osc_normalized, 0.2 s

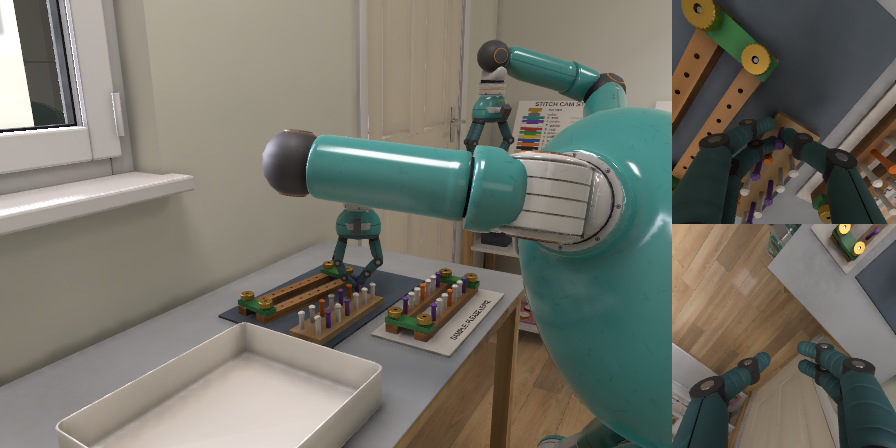R 349 -348 252, -1 0 -100, 68 74 -1, 29, tips 0 -24 145, 12 23 147, -12 23 147. L 476 45 52, 0 1 -100, -88 -48 0, 3, tips 0 5 144, 12 -18 147, -12 -12 147. Base. Camera -55 900 445, 54 -80 -27, -83 -56 -2

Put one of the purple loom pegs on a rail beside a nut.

[0.000, 0.000, 0.000, 0.000, 0.000, 0.000, 0.53, 0.000, 0.000, 0.000, 0.000, 0.000, 0.000, 0.000, 0.000, 0.000, 0.006, -0.001, 0.145, 0.000, 0.000, 0.000, 1.00, 0.000, 0.000, 0.000, 0.000, 0.000, 0.000, 0.000, 0.000, 0.000, 0.000, 0.000, 0.000]
